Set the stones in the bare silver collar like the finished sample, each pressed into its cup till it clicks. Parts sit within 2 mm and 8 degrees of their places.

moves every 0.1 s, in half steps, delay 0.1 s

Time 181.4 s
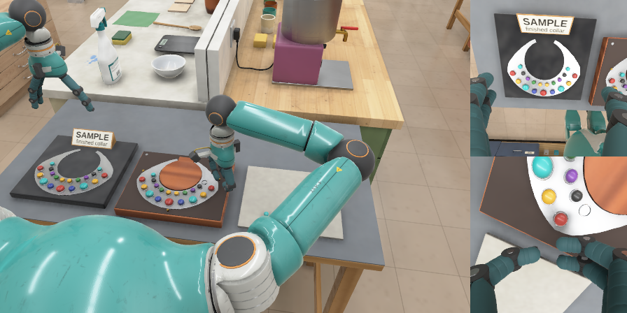C543 R499675412500600500460499592016t500482630i512516630m488516631e567623376 L387633445500600500599500486126t500575645i512426647m488426647e339597393

R589526455
R583538457
R575540463
R557532473
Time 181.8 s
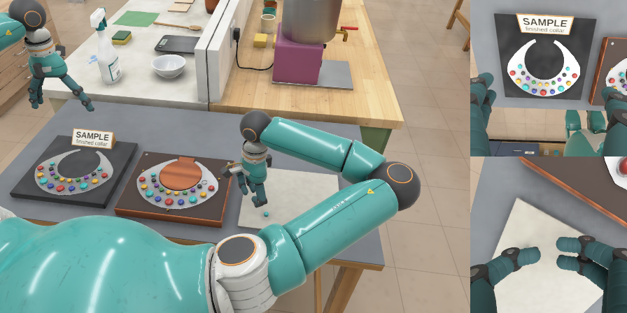C543 R519682401500600500460500592016t500482630i512516630m488516631e579622356 L387633445500600500599500486126t500575645i512426647m488426647e339597393

R538522480
R520512490
hold
hold
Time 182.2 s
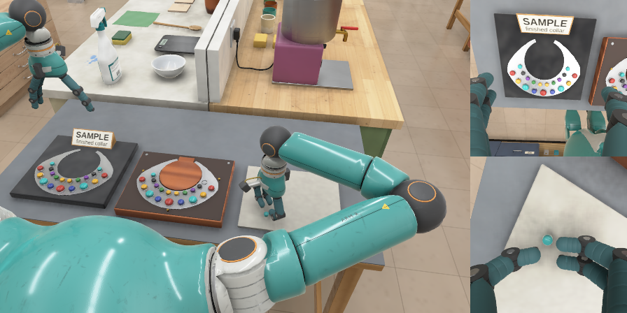C543 R525685398500600500460500592016t500482630i512516630m488516631e582622350 L387633445500600500599500486126t500575645i512426647m488426647e339597393

R500500500
hold
R500506500
R500520500
R500526500
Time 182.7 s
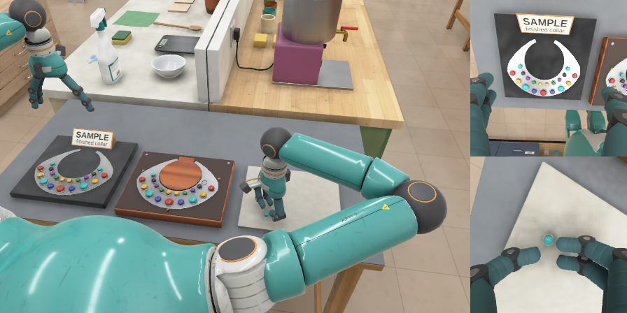C543 R525687398500600500460500592016t500482630i512516630m488516631e582622350 L387633445500600500599500486126t500575645i512426647m488426647e339597393

R498522499
R498514501
R500506500
hold
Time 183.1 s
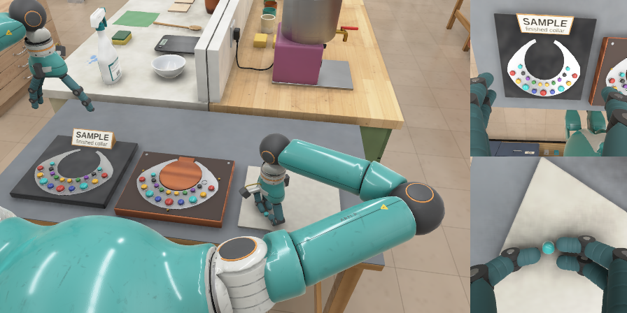C543 R525690398500600500460500592016t500483629i512516630m488516630e582624350 L387633445500600500599500486126t500575645i512426647m488426647e339597393

hold
Rt500504500i500495500m500495500
hold
Rt500504500
Rt500504500i500495500m500495500
Rt500501500i500498500m500495500
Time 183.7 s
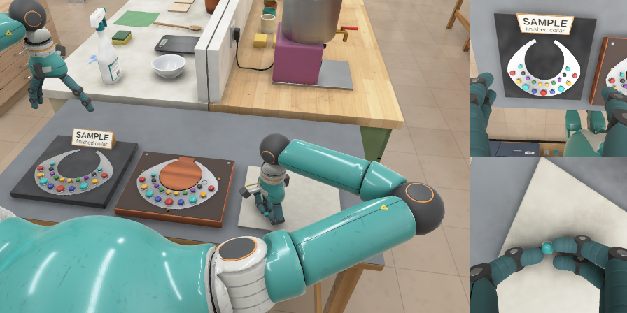C543 R525690398500600500460500592008t500486629i512512630m488511630e582624350 L387633445500600500599500486126t500575645i512426647m488426647e339597393

Rt500498500i500501500
Ri500501500m500495500
Rt500501500i500499500m500500499
R500492500t500502500m500501500
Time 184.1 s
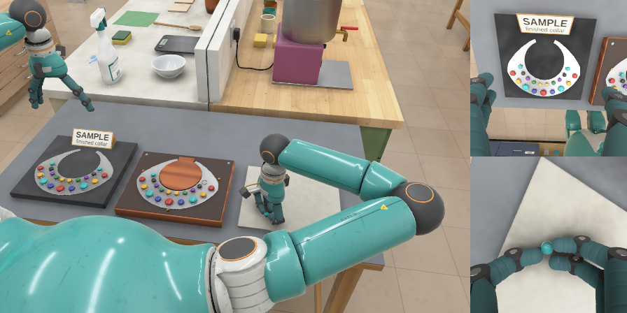C543 R525690398500600500460500592006t500485629i512512630m488506630e582624350 L387633445500600500599500486126t500575645i512426647m488426647e339597393

R500478500
R495470504500502500500i500498499
R482470510500506500500
R462464520500512500500
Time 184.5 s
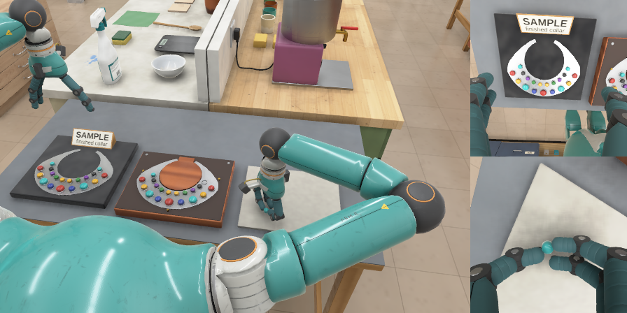C543 R523684399500600500462500593005t500487629i512511631m488508630e581622352 L387633445500600500599500486126t500575645i512426647m488426647e339597393

R443448532500518500500e470494567 Le500500500
R425448543500522500500
R412470549500524500500
R405490551500526500500
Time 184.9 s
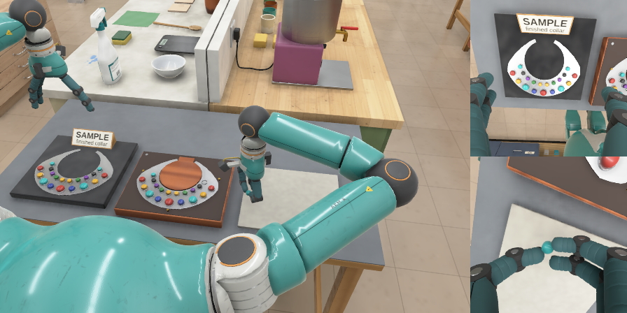C543 R507675408500600500477500597005t500487629i512511630m488508630e571623370 L387633445500600500599500486126t500575645i512426647m488426647e339597393

R405498551500528500500
R412504547500526500500
R421516542502524499500
R439520533502518501500e444506544
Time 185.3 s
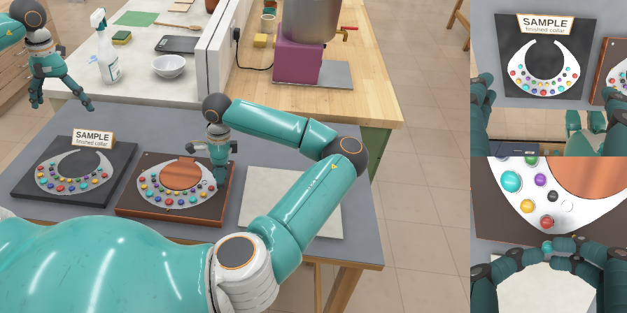C543 R488676418501600500497500600005t500487629i512511630m488508630e555626388 L387633445500600500599500486126t500575645i512426647m488426647e339597393

R461516522501512502500
R481510512501506502500
R493510504
R498508501
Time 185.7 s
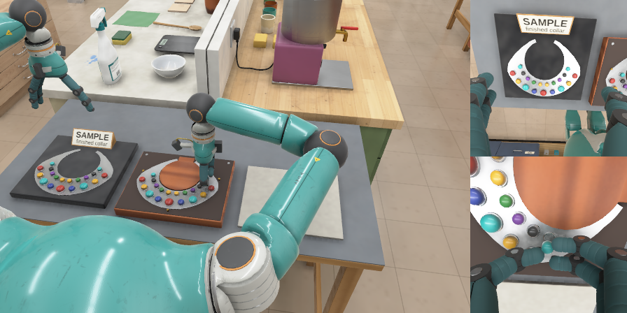C543 R482679421500600500503500600005t500487629i512511630m488508630e550627391 L387633445500600500599500486126t500575645i512426647m488426647e339597393

hold
hold
hold
R502508501
R503516503
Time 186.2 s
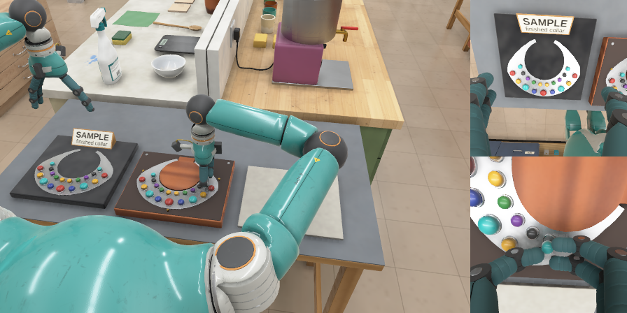C543 R482680421500600500502500600005t500487629i512511630m488508630e550627391 L387633445500600500599500486126t500575645i512426647m488426647e339597393

R501516502
R498510501
R500506500
hold
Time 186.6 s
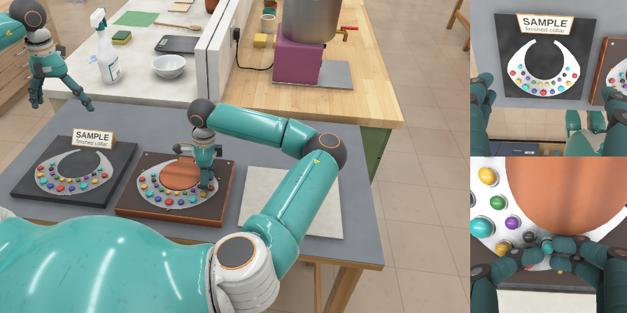C543 R482683422500600500502500600005t500487629i512511630m488508630e550629391 L387633445500600500599500486126t500575645i512426647m488426647e339597393

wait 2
Ri500499500
Rt500501500i500499500
Rt500498500i500502500m500502500
Rt500497500i500503500m500503500
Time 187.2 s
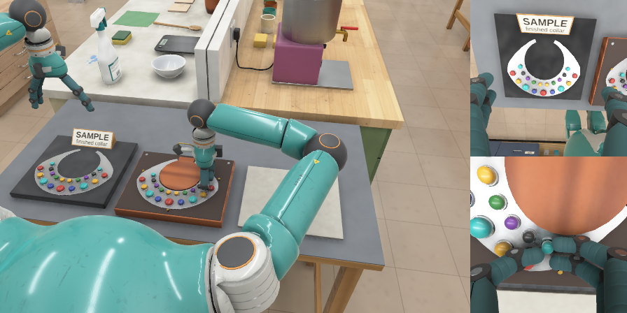C543 R482683422500600500502500600006t500487629i512511631m488508630e550629391 L387633445500600500599500486126t500575645i512426647m488426647e339597393

Rt500497500m500503500
Rm500503500
Rm500504500
Rt500501500
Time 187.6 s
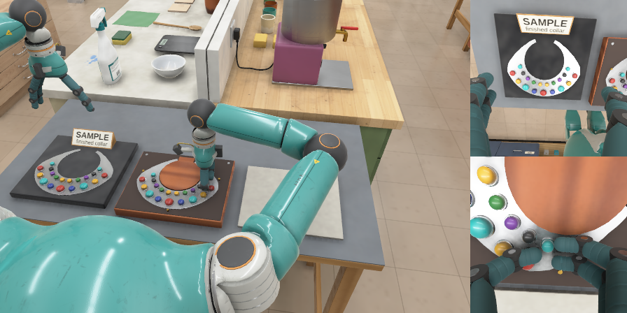C543 R482683422500600500502500600011t500484629i512514631m488511630e550629391 L387633445500600500599500486126t500575645i512426647m488426647e339597393

R500494500
R500484500
R496482507
R491488519
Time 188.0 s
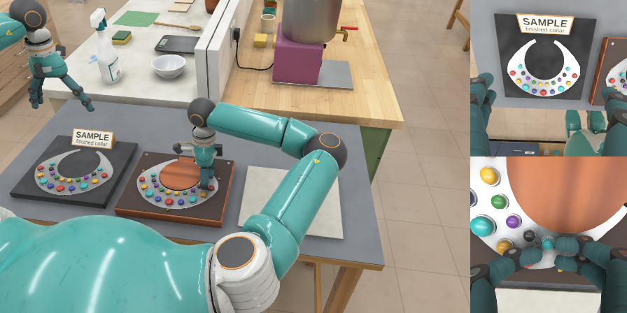C543 R482681422500600500502500600012t500485629i512514631m488514630e550628391 L387633445500600500599500486126t500575645i512426647m488426647e339597393

R489498520
R495508510
R499518502
R500524500
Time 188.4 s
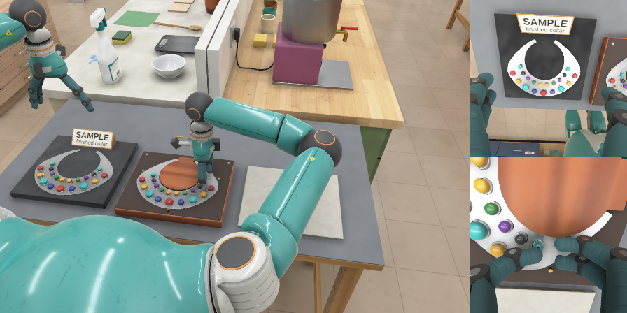C543 R481681425500600500502500600012t500485629i512514631m488514630e548628393 L387633445500600500599500486126t500575645i512426647m488426647e339597393

R500524500t500499501
R501522502t500498503
Rt500497505
Rt500497506
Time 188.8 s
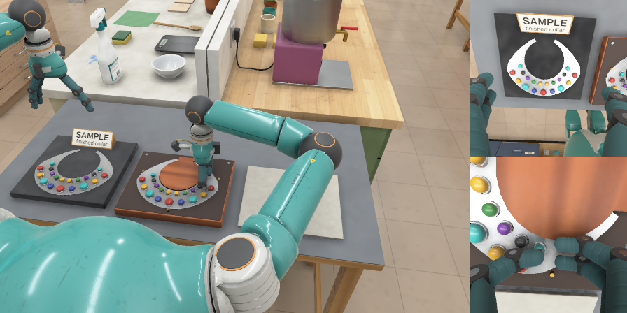C543 R481682424500600500502500600011t500486625i512514631m488514630e548629393 L387633445500600500599500486126t500575645i512426647m488426647e339597393

Rt500497507
R501506504t500486508i500510500m500510501
R501488504t500475507i500518500m500518501
R496476499t500464512i500525512m500526512
R486468494t500454513i500524515m500524515
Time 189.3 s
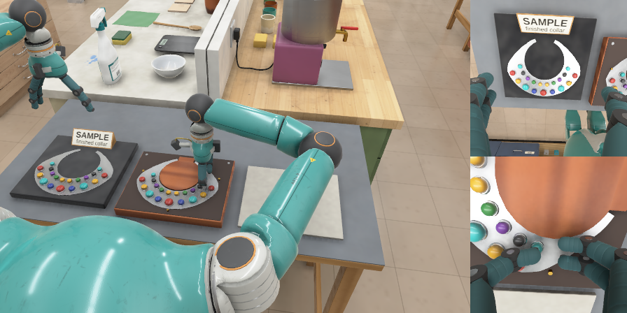C543 R481680425500600500502500600036t500472632i512525631m488525631e548628393 L387634445500600500599500486126t500575645i512426647m488426647e339597393

R469456488t500472511i500524513m500525513
R453440483t500488506i500516505
R439422478t500502502i500513502m500513502e449452519
R431410477t500503501e437438519
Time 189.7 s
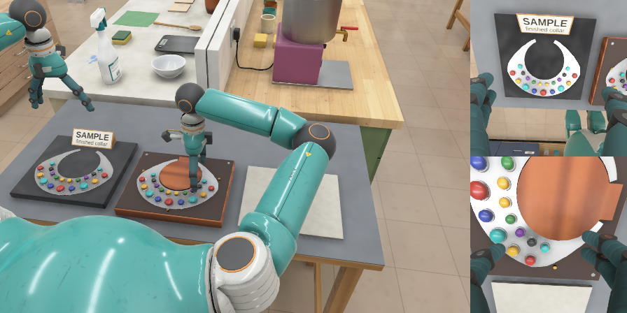C543 R473669422500600500502500600096t500438645i512552646m488552646e540620396 L387633445500600500599500486126t500575645i512426647m488426647e339597393

R426404474e433424512 Le500500500
R423404473e426420505
R428408475e430426498
R437420479500500500500e438424487
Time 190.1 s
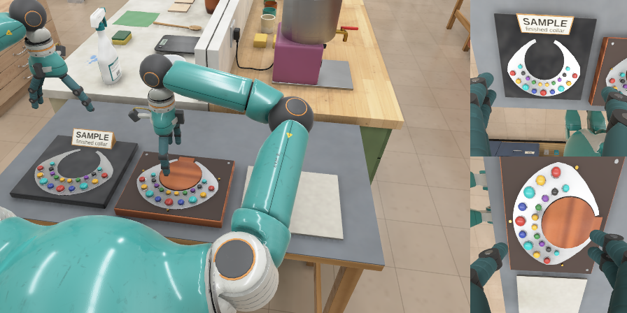C543 R456648416500600500502500600099t500441645i512557647m488557647e525604397 L387633445500600500599500486126t500575645i512426647m488426647e339597393

R453440483e452444487
R467458489e469470493
R484480494e482486497
Re493492498
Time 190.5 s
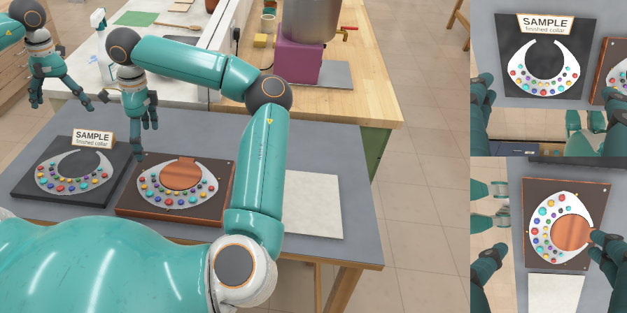C543 R447636413500600500503500600099t500441645i512557647m488557647e517595395 L387633445500600500599500486126t500575645i512426647m488426647e339597393

R500500500
hold
hold
hold
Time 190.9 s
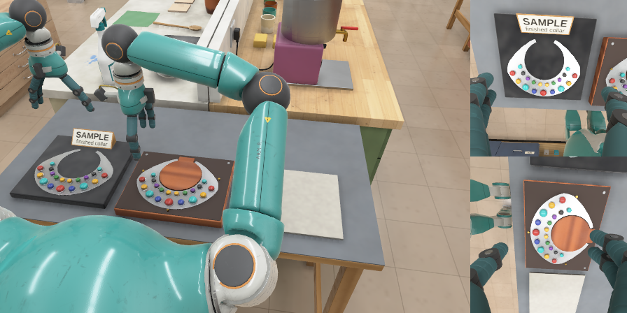C543 R447635413500600500503500600099t500441645i512557647m488557647e517595395 L387633445500600500599500486126t500575645i512426647m488426647e339597393

hold
hold
hold
hold
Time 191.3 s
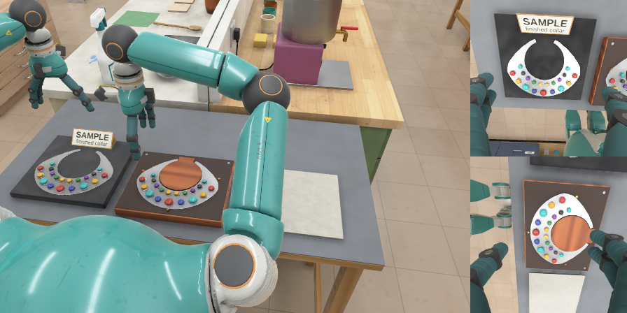C543 R447635413500600500503500600099t500441645i512557647m488557647e517595395 L387633445500600500599500486126t500575645i512426647m488426647e339597393

hold
hold
hold
hold
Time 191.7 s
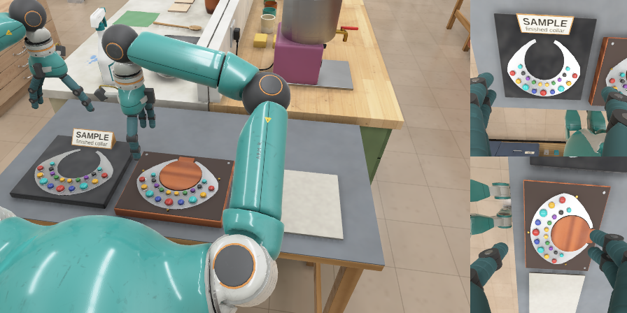C543 R447636413500600500503500600099t500441645i512557647m488557647e517595395 L387633445500600500599500486126t500575645i512426647m488426647e339597393

done
